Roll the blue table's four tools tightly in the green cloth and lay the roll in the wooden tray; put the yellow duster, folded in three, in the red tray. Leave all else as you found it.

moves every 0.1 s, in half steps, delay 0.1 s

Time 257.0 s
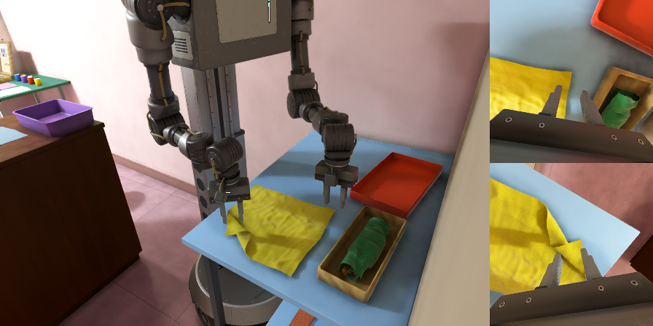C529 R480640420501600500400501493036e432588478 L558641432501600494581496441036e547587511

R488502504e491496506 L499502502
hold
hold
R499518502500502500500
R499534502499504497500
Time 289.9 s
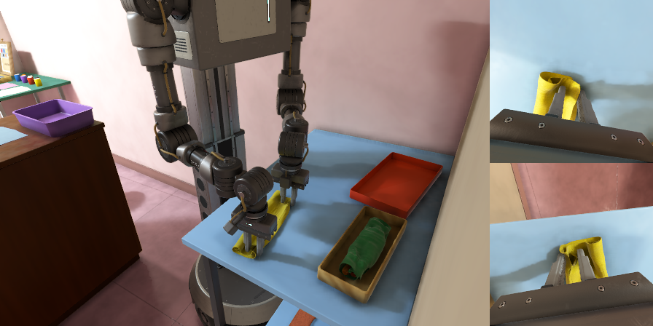C529 R495652400495600502413495549017e443591453 L526652452495600503587506451017e537590527

R490514505501500498493 L491514506499500497493
R490514505500500500493 L493514507501502498493
R491514504
hold
hold
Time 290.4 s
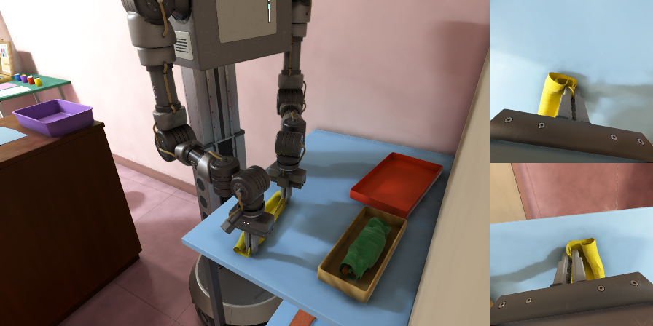C529 R494651400496600501413496549005e442591454 L524651453496600502587505450004e537590527

hold
R491496504501502498500 L497496505498500499500
R491474504499502497500 L496474507497500498500
R498446499494502494500 L499448502490500496500
R509430496490500489500e489498514 L508432495483500497500
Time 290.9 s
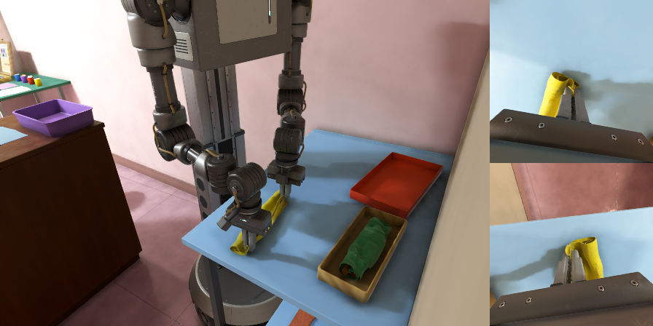C529 R493648401498600501413497550004e441591457 L523648453497600500587503450004e538591529

R521428489487500487500e494498506 L522430488479500496500
R533434480487500487500 L533434480477500495500
R538450476490500489500 L540448477483500494500
R538464476491500492500 L538462476486500496500
R523482486 L523482486
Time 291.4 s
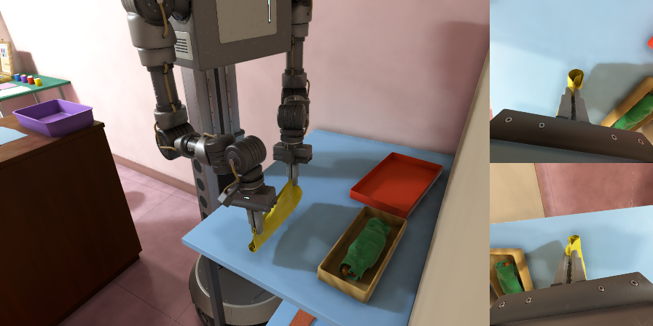C529 R500631397508599491414512550004e442591458 L531631449501599483587491451004e542591534

R508494495 L508494495
hold
L499500502
R500500500
hold
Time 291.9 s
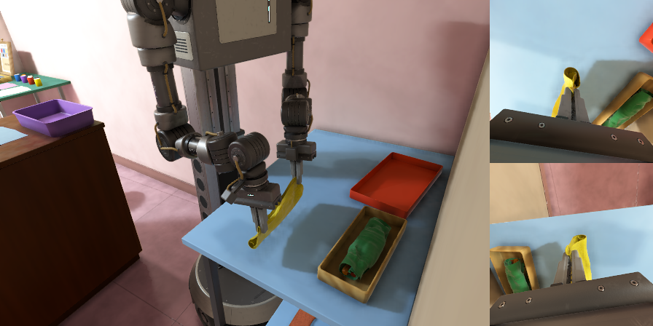C529 R502630395509599489414513549004e443591456 L533630448501598481586489451004e543591534

hold
L500502500
hold
hold
hold
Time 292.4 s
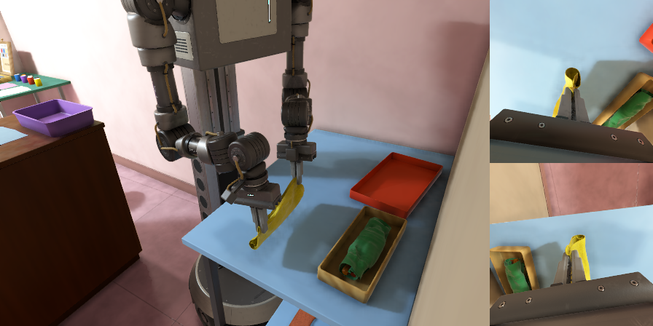C529 R502630395509599489414513549004e443591456 L533630448501598481586489451004e543591533

hold
hold
hold
hold
hold
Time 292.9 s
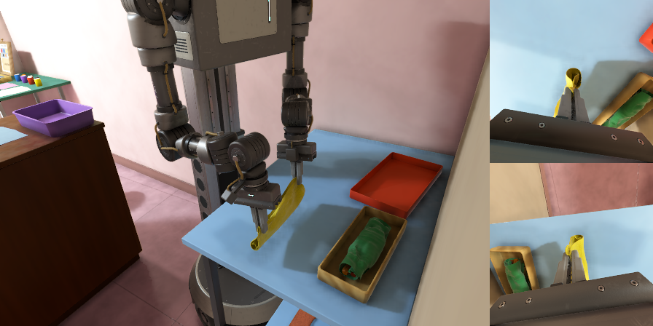C529 R502630395509599489414513549004e443591456 L533630448501598481586489451004e543591534

hold
hold
B500500504
B500500515
B500500531
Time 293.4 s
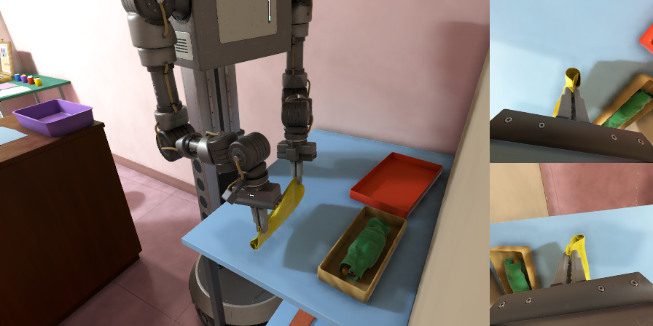C529 R503630396509599489414513549004e443591456 L533630448501598481587489452004e543591534

R503500502 L502500501 B500500545
B500500557
B500500565
L502500501 B500500572
R500500500 B500500573
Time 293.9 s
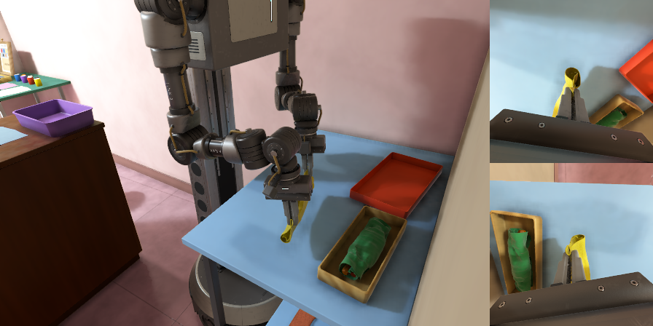C529 R525630402511599491406513531004e454591450 L545630460505598482595489469004e538591544

B499500572
B499500567
B500500558
B500500548
B500500535
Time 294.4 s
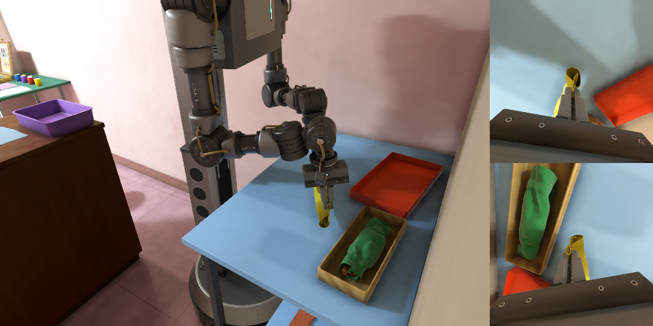C529 R550630416513599494401513507004e470591444 L555630477509598483599489494004e527591557

L498500499 B500500519
R498500499
R497500498
hold
hold
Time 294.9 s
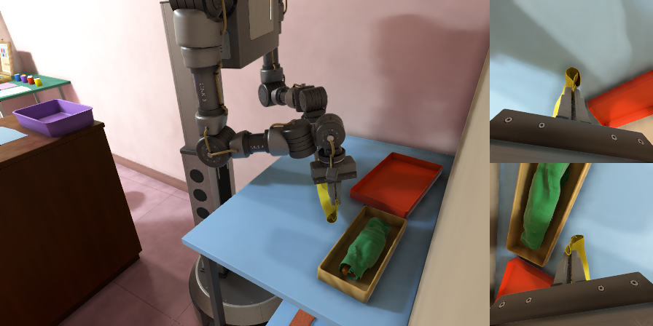C529 R555630419513599495401513502004e474591444 L557630480510598484599489499004e524591560

L500500500
hold
hold
hold
R506496513500506496500 L521496511499506497500
R514490527498514492500 L545490526499514494500
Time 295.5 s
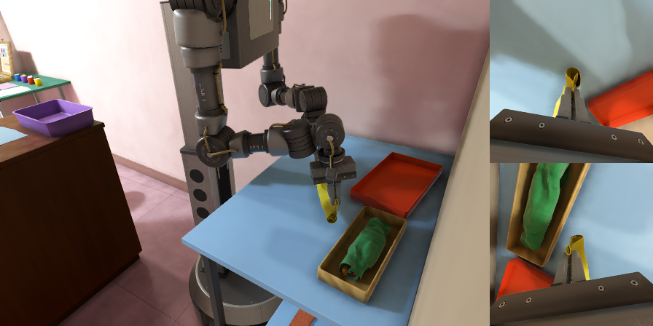C529 R555630419513599495401513502004e474591444 L556630480510598484599489498004e524591560

R521486541499522490500 L569486537500522493500
R528482550500526488500 L583484541501526491500
R534482559503530488500 L597482545504530493500
R539484566504534486500 L609482548506534494500
R546488570506536483500 L617486546509536494500
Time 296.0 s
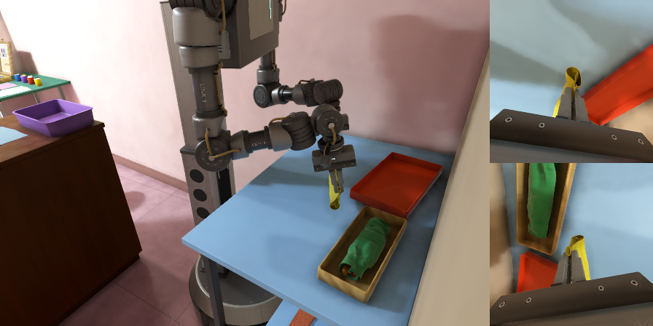C529 R562626432522597490406524525004e475590434 L578626491512598482596484475004e519590552

R548492572508536484500 L622492542509536494500
R551496574509536485500 L624496539508536495500e576490460
R554498573512536488500 L623498533506536494500
R555500574513536494500 L622496531506536494500
R559500572512534500500 L621498525507536497500
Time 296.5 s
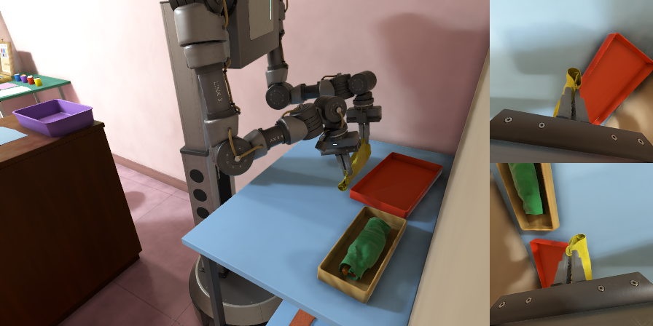C529 R575624451531594488423532556004e491588427 L609625501510598484581482444004e538587541

R569508545507528507500 L613508506507528497500
R573522515503520514500 L604522487505518496500
R561546488502510515500 L578546473505508496500
R546568472500502512500 L554566465503502495500
R539574460499498509500 L539572460
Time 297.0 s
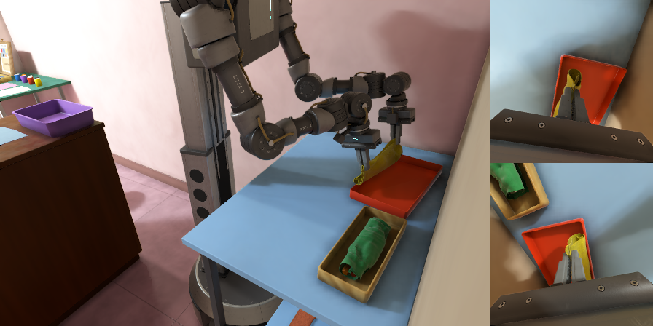C529 R591630458520597487433523571004e507584438 L634630501509599487569484430004e560580541

R537568455500498507500 L539568456500500496500
R539554456501500506500 L540554459
R537542459500500504500 L537542462
R532526468 L530528467499498497500
R520518475499500502500 L520518475
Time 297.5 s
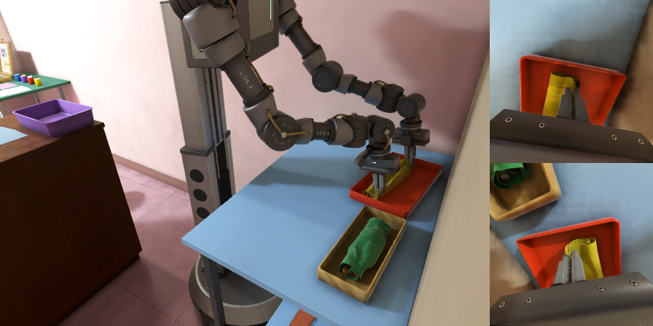C529 R601646448513598488432518571004e518579441 L645646491511599488569483429004e576570538

R508508486 L510508487
L502502497
R500500500
hold
hold
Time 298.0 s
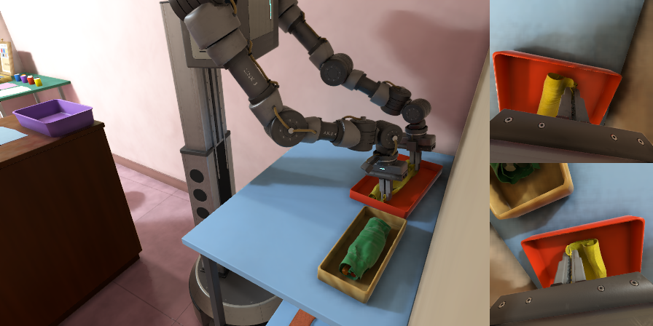C529 R604648445513598487431518571004e522577441 L647648487512598487569483430004e581564533

R503498495502500501538 L505498496500500500538
R508496491 L508496491
R511494490500500500500 L509494489
R511494490 L508496491
L506496494
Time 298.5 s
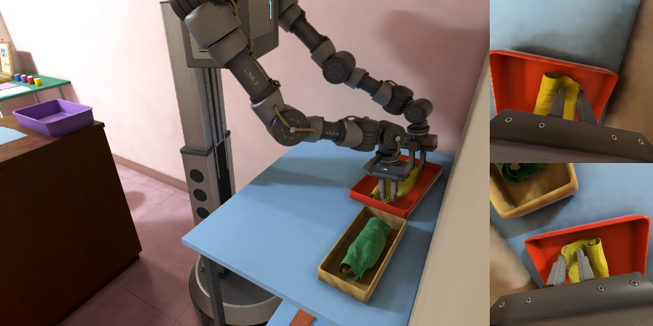C529 R605647443512598488431517571028e523576440 L649648486512598487569483430028e583562532

hold
L500498500
hold
hold
hold
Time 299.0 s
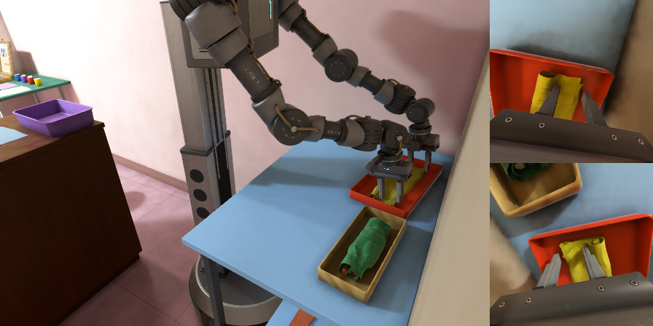C529 R606647443512598488431518571042e524576440 L649647485512598487569482430042e584560531

R496478502 L497478501
R491456506500500500528 L492456505500500500528
R476440516 L476440516
R462438524 L461438525
R443456531 L444456534
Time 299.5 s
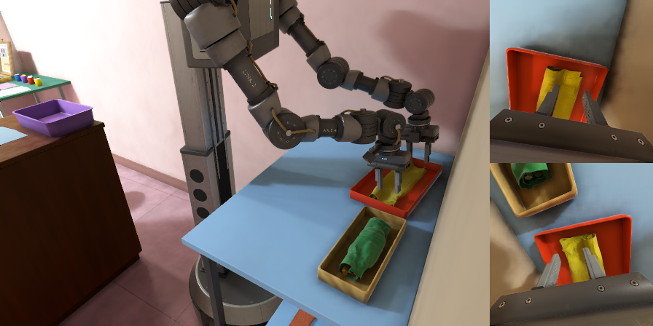C529 R603637445513598488431518571051e520578439 L646638487512598487569482430052e578567535

R434478535 L435476537
R440492529 L440490533
R455496524 L454494526
R475498513 L475500513
L493502503
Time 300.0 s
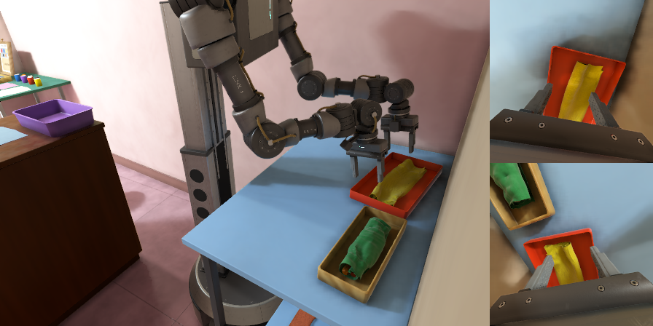C529 R589632452513598487431518571070e508584439 L632632495513598487569482430070e561580542

hold
L500500500
hold
hold
L498498499
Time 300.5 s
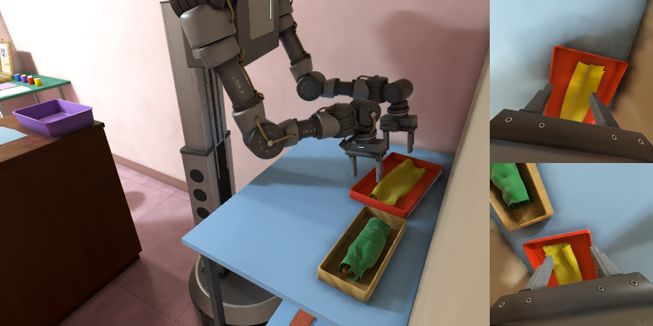C529 R589632452512598487431518571070e507584439 L632632495512598487569482430070e561580542

L498498499
hold
hold
hold
hold
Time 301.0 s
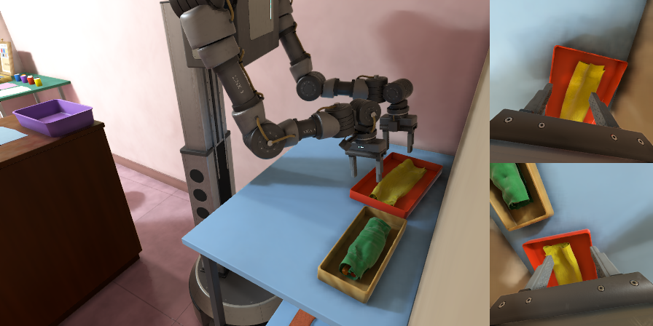C529 R589632452512598487431518571070e507584439 L632632495512598487569482430070e560580542

hold
hold
hold
hold
hold
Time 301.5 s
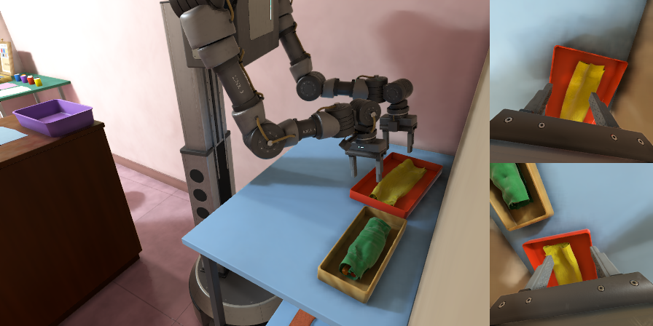C529 R589632452512598487431518571070e507584439 L632632495512598487569483430070e560580542

done
